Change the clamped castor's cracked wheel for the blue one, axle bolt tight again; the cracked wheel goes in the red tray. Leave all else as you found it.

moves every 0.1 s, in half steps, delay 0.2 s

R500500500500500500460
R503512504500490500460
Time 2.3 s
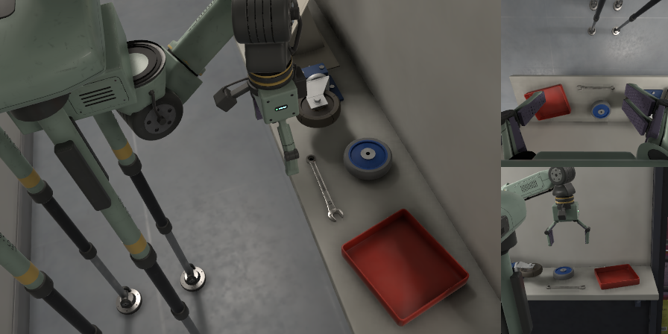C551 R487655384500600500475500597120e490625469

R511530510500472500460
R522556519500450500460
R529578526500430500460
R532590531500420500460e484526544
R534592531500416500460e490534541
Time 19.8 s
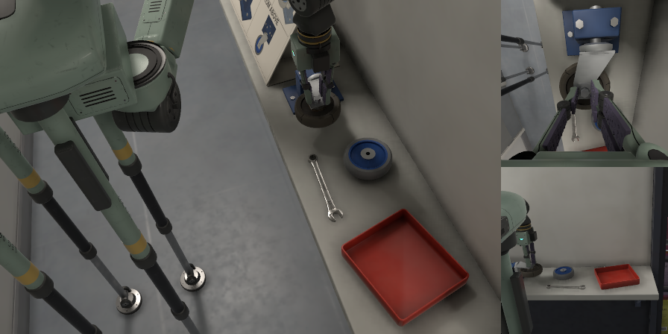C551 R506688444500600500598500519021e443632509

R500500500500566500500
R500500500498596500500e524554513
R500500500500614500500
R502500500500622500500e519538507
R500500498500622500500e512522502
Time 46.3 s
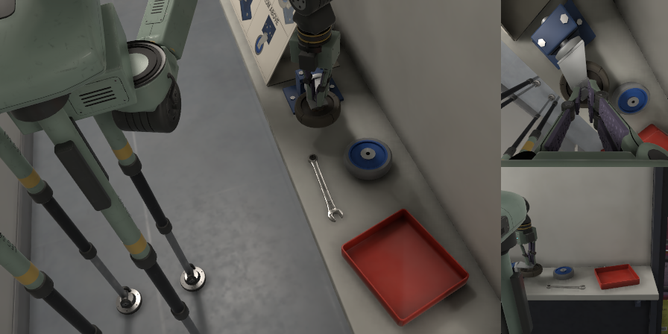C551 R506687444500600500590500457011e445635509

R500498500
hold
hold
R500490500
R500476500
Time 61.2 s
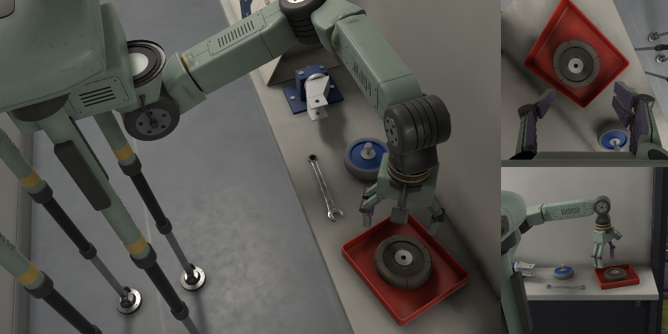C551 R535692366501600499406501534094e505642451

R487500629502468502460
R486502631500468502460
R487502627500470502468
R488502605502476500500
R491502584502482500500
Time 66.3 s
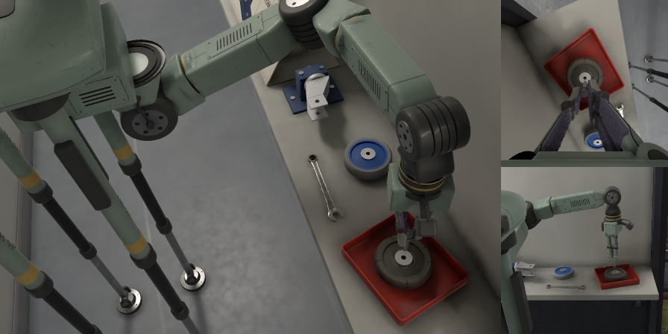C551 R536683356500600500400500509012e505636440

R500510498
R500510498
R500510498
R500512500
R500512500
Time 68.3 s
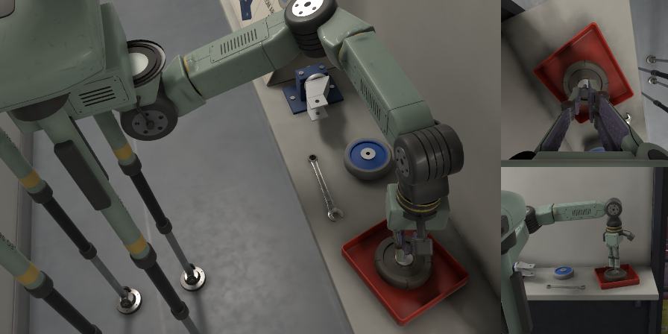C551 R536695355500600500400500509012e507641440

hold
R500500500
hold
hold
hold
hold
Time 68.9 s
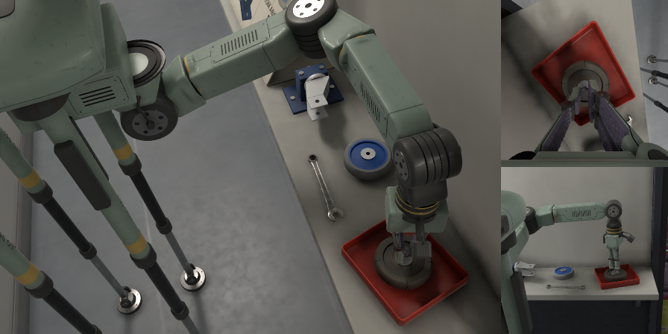C551 R536697355500600500400500509012e507642441

hold
R500500500500500500514
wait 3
R500498500
R499490504
R499478508500502500540
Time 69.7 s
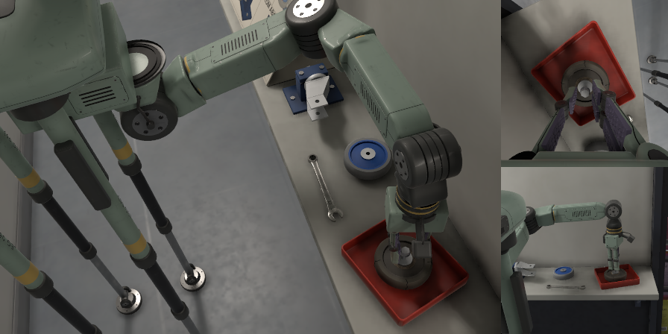C551 R536697355500600500400500509026e507642441

R497482534500502500540
R494498572500500502540
R491512598500500502540
R490516606500500500540
R488516603500500500540
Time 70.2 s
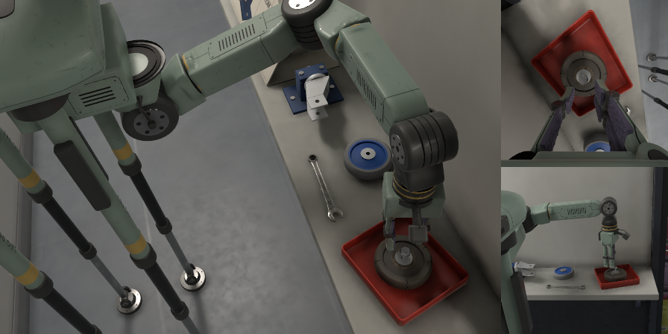C551 R536694362500600500400500509038e506640447

R488516601502500502540
R488516605502500502540
R490514604502500500540
R490514604502500500538
R488516603
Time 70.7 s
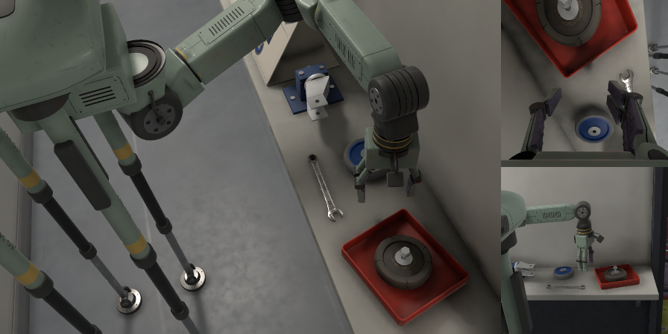C551 R533698389500600499400500509082e496642472

R490514589
R492512574
R496506546
R497504520
hold
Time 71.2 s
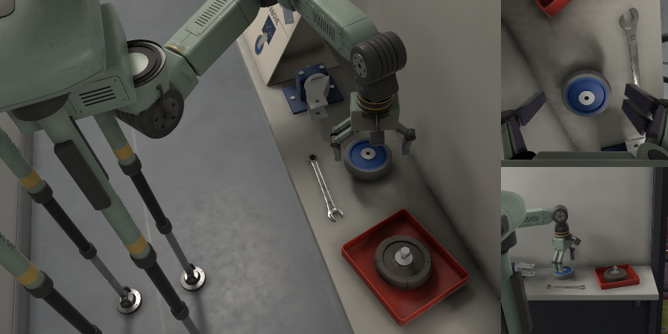C551 R530702413501600500400501510120e483645491

hold
R500502500
R500520500
R500540500
R500548500
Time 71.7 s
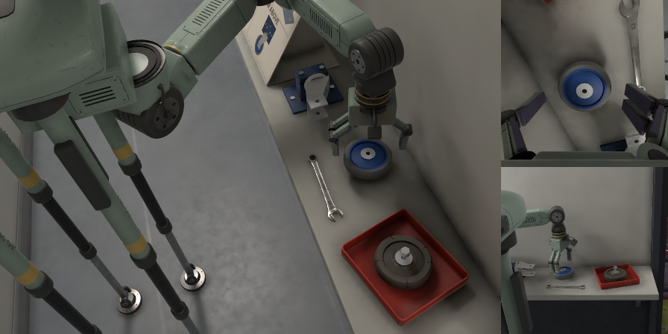C551 R530702416500600500400500509120e482645492

R500542500
R498526500
hold
R500500500498500500500
R500498500498500500468
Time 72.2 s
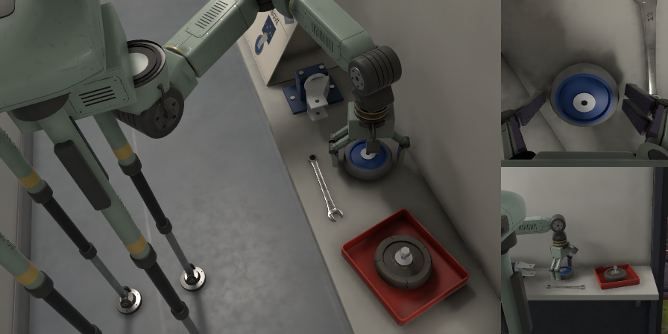C551 R530712416500600500400500510120e483650493

hold
R500500498
hold
hold
hold
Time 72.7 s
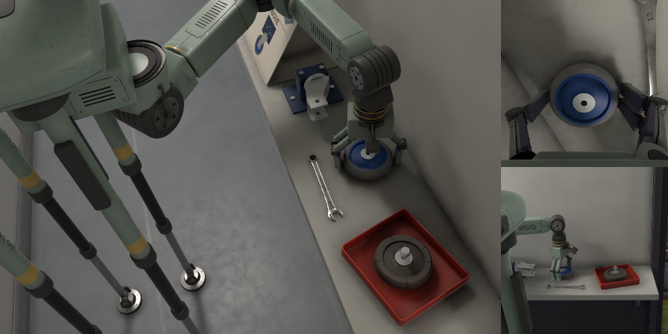C551 R529712416500600499400500510110e482650493

hold
hold
hold
hold
hold
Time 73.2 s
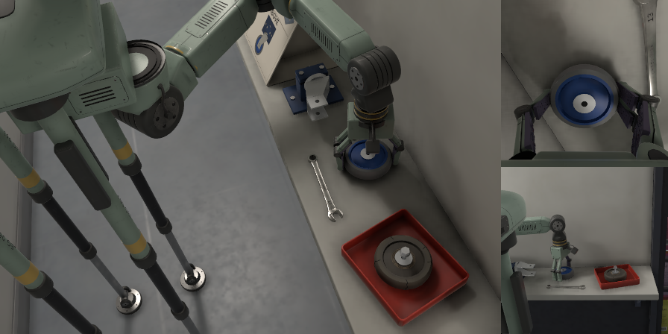C551 R530712416500600499400500510099e482650493

hold
hold
R502502500
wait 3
R491486505500496500500
R478470511500490500500
R448454529500472500500
R419448544500456502500
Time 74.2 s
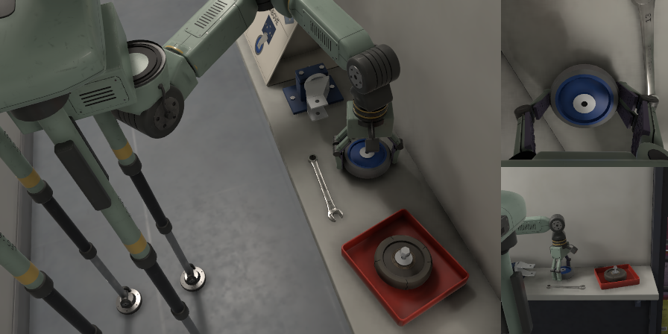C551 R529710416500600499400500507099e482650494

R417454543500456502500
R435464534502466502500
R465482518502482502500
hold
R498498500
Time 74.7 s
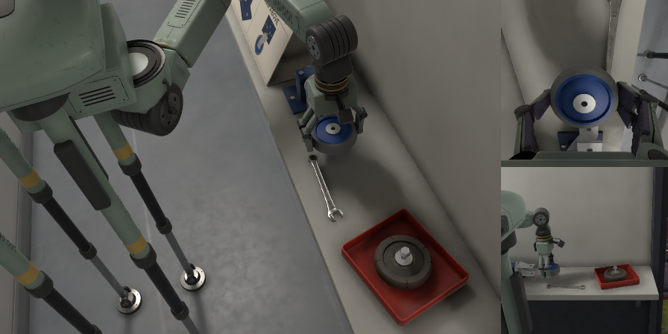C551 R512699425501600500403501476099e466642503

hold
R500498502
R496498518
R492498533
R488498545
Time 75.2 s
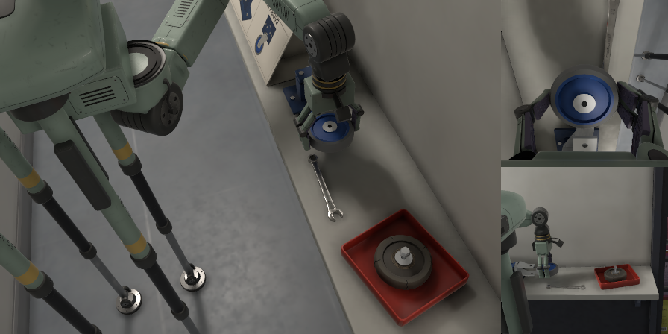C551 R511699426500600500403500476099e465641503

R488500545
R492500529
hold
hold
hold
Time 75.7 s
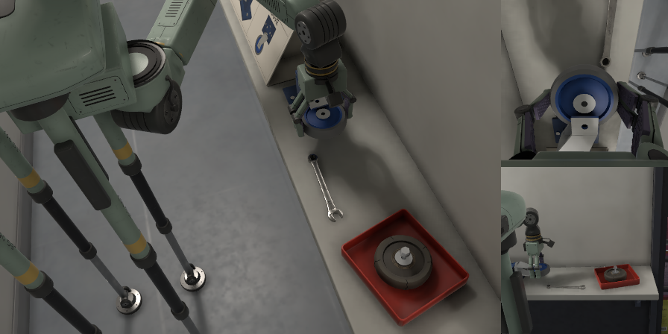C551 R509699435500600500403500476099e456643509

hold
R499498504
R497498510
R496498512
R496500512
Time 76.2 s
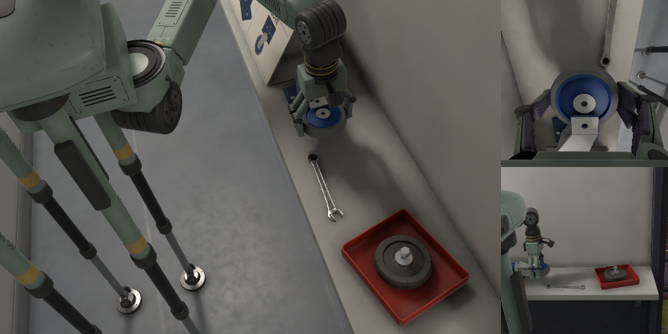C551 R509699435500600500403500476099e456643509

R496500512
R496500512
R496498512
R498498512
R498498512
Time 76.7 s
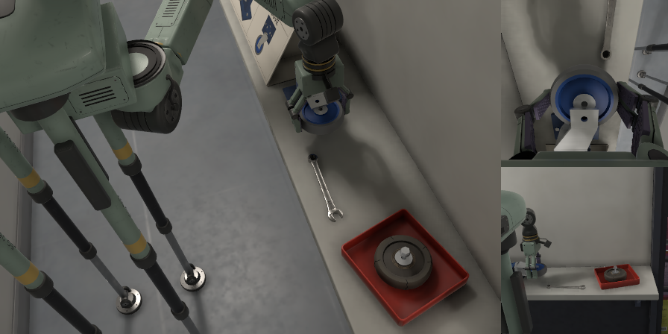C551 R508699439500600500403500476099e453644510

R498498512
R496500512
R496500512
R496498512
R497498510
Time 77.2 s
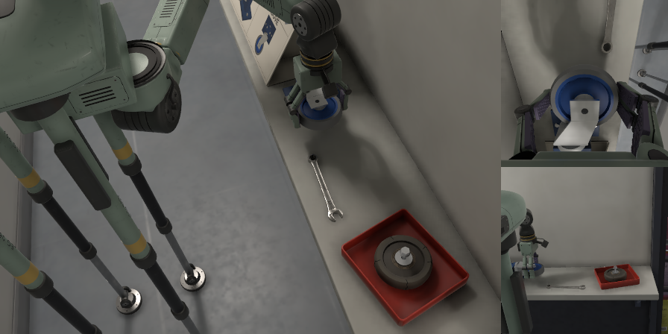C551 R507699442500600500403500476099e450645511

R497498506
R500500502
hold
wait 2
R500500500500498500513
hold
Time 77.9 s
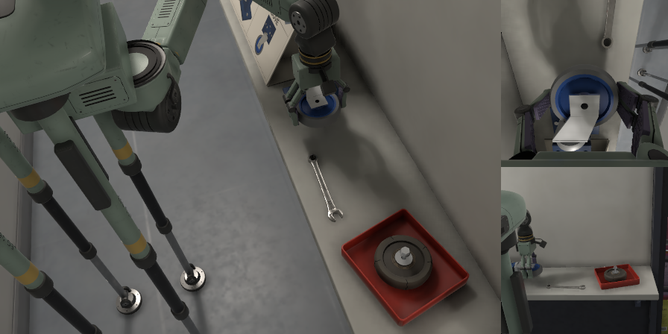C551 R506699443500600500403500476099e448645512

R500500500500500500500
hold
hold
hold
R500498500
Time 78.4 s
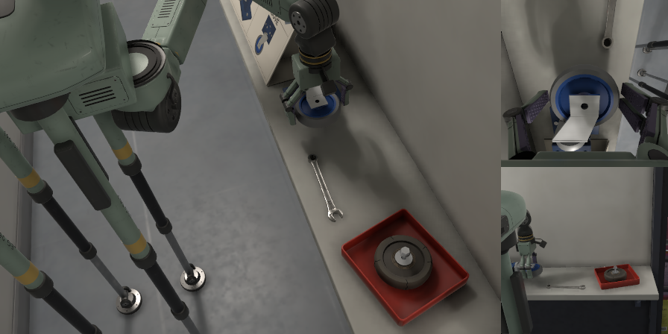C551 R506699443500600500403500475112e448645512

R500482500
R500462498
R507446481500496500500
R514440457500490500460
R527454423500480500460
R536474394500474500460e593458440
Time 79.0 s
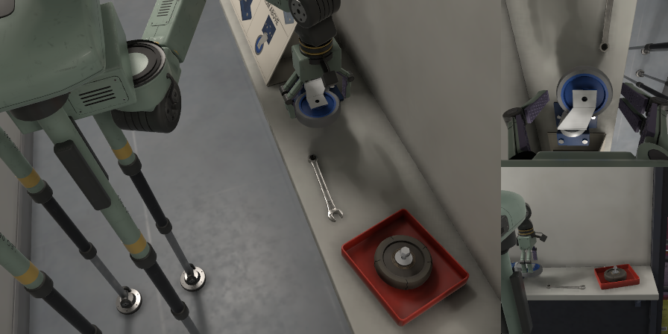C551 R507691441500600500404500473112e449642511

R541490376500470500460e617486429
R541498378500468500460e613498424
R541500378498466500460e610510416
R541500376498466498460e597500406
R541502376498468498460e588502401
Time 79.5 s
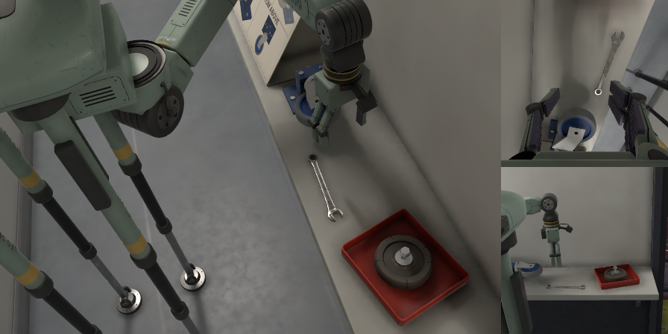C551 R517686413499600500413500450078e473634495

R543502375500468498462e585512394
R543508379500470498500e573514393
R543514377498472498500
R543518379498476498500
R540518382498480498500
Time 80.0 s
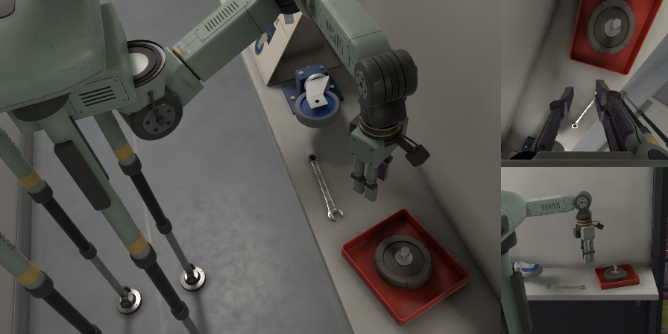C551 R528687381500600501431500428032e496635468

R534518400498484498500
R526514425498488498500
R515508462
hold
R502502500
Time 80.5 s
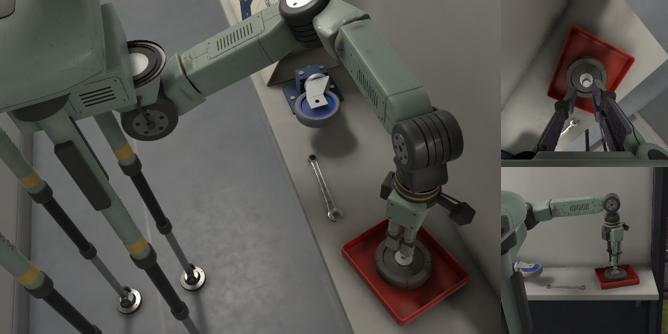C551 R535690357500600500442500419026e505636442

hold
R500504500500500500500
R502516500
R502528500
R502530500
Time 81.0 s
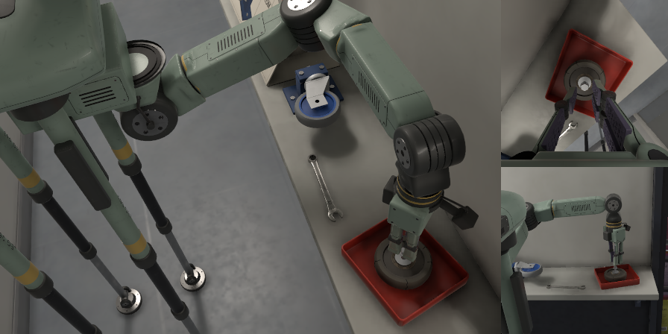C551 R536691355500600500443500418026e506637440

R500526502
R500514502
hold
hold
R500500500500500500480
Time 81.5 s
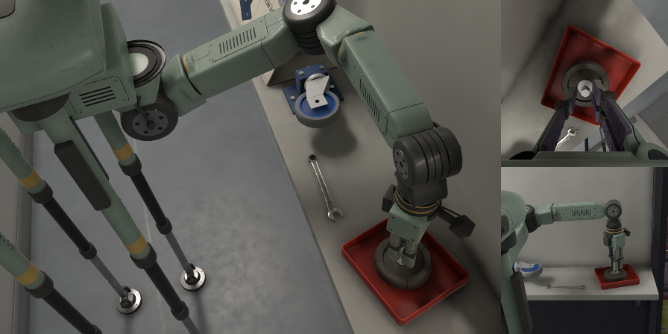C551 R536697355500600500442500418026e507639441

hold
hold
hold
hold
hold
hold
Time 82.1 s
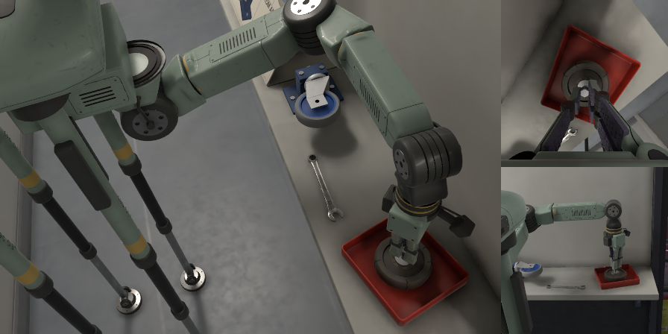C551 R536697355500600500442500418012e507639441

hold
hold
hold
R500482500
R500464500
R500446500
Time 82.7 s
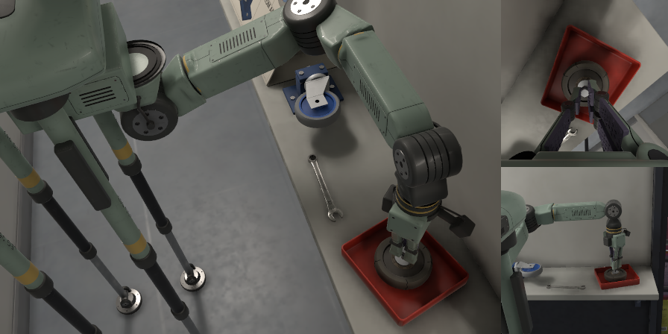C551 R536697355500600500442500418011e507639441

R497442508500496500500
R484452544500474500500
R470468587500450500500e476486586
R463478610500438500500e473502607
R463482612500438502500
